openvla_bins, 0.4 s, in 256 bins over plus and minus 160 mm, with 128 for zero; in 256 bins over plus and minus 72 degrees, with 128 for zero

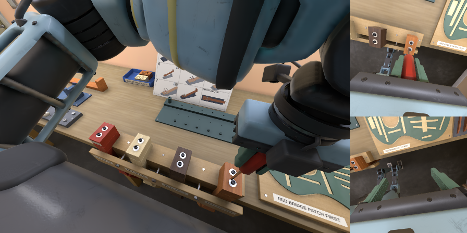R 404 126 83, 0 67 75, 94 25 -23, 110. L 137 86 232, -1 67 75, 94 27 -23, 26. Base. Head 20 48. Camera 448, 0 -67 -74

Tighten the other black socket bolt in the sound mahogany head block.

128 128 128 128 128 128 255 130 128 128 129 76 70 0 128 128 128 128 128
